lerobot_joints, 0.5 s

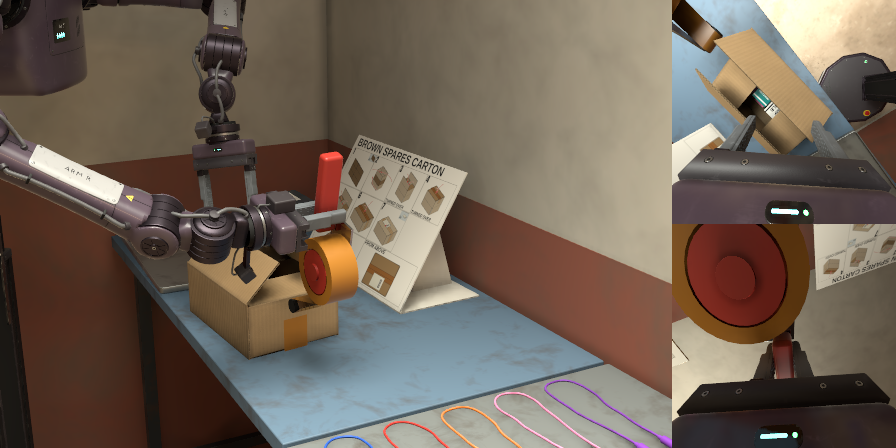R joints 23 52 -55 78 18 28 73, 640 -247 1107, 81 58 2, -57 79 24, 22. L joints 85 24 -108 105 -58 -15 63, 422 -2 1041, 12 -21 -97, -96 22 -17, 80. Torso joints 942. Base. Camera 777 -1607 1511, -9 95 -30, 100 9 -1
{"right_j1.pos": 23.4, "right_j2.pos": 52.4, "right_j3.pos": -54.6, "right_j4.pos": 77.6, "right_j5.pos": 17.9, "right_j6.pos": 27.7, "right_j7.pos": 72.6, "right_grip.pos": 20, "left_j1.pos": 84.5, "left_j2.pos": 23.9, "left_j3.pos": -108.1, "left_j4.pos": 104.8, "left_j5.pos": -57.6, "left_j6.pos": -14.6, "left_j7.pos": 63.3, "left_grip.pos": 73, "t1.pos": 942.0, "forward.pos": 0.0, "left.pos": 0.0, "turn_left.pos": 0.0}

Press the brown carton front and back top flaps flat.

{"right_j1.pos": 23.3, "right_j2.pos": 52.6, "right_j3.pos": -54.5, "right_j4.pos": 77.8, "right_j5.pos": 17.9, "right_j6.pos": 27.7, "right_j7.pos": 72.7, "right_grip.pos": 0, "left_j1.pos": 72.8, "left_j2.pos": 33.3, "left_j3.pos": -102.9, "left_j4.pos": 105.9, "left_j5.pos": -43.8, "left_j6.pos": -24.9, "left_j7.pos": 89.9, "left_grip.pos": 73, "t1.pos": 942.4, "forward.pos": 0.0, "left.pos": -0.2, "turn_left.pos": 0.0}
